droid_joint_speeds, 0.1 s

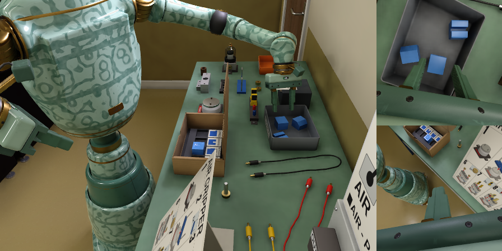R joints 66 60 -36 96 -110 122 -94, 452 -286 334, 0 62 -79, 100 1 0, 0. L joints 57 55 -56 72 -122 83 -59, 552 409 87, 23 -23 -94, -69 -73 1, 48. Torso joints 392. Base. Camera 906 -416 642, -58 57 -58, 74 67 -7

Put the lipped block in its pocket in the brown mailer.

[0.01, -0.01, -0.01, -0.01, 0.00, 0.00, 0.00, 1.00, -0.17, -0.13, 0.01, -0.25, 0.05, -0.25, -0.09, 0.56, 0.000, 0.000, 0.000, 0.00]
